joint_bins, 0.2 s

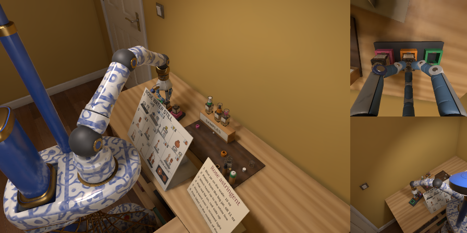R joints -50 57 -3 67 3 55 -45, 455 441 100, 1 0 -100, -3 100 0, 15, tips 0 -15 146, 12 8 146, -15 8 146. Torso joints 571. Base. Camera 217 -645 978, 19 71 -68, 96 -29 -4

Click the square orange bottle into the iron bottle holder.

128 131 128 127 128 126 128 1 128 128 128 128 128 128 128 128 128 128 128 128 128
